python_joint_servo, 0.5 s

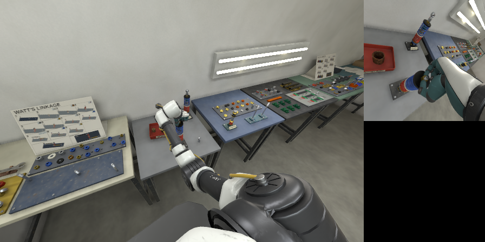R joints 32 3 81 -27 -91 52, 557 -339 245, 0 1 -100, 52 -85 -1, 5, tips 19 33 106, 18 60 108, 7 44 64, -10 41 57, -21 41 52. Torso joints 437. Base. Head -32 43. Camera 63 -47 806, 62 -39 -68, -53 -85 0
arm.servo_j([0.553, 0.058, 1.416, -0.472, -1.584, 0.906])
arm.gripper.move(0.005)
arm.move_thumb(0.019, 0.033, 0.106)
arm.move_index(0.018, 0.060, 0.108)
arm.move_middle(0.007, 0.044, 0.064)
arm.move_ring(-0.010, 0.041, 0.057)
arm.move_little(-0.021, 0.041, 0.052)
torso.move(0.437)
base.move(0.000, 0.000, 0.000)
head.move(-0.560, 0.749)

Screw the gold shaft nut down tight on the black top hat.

arm.servo_j([0.786, -0.002, 0.976, -0.660, -1.846, 1.622])
arm.gripper.move(0.000)
arm.move_thumb(0.017, 0.042, 0.102)
arm.move_index(0.020, 0.048, 0.102)
arm.move_middle(0.007, 0.045, 0.063)
arm.move_ring(-0.010, 0.044, 0.055)
arm.move_little(-0.021, 0.041, 0.051)
head.move(-0.558, 0.749)
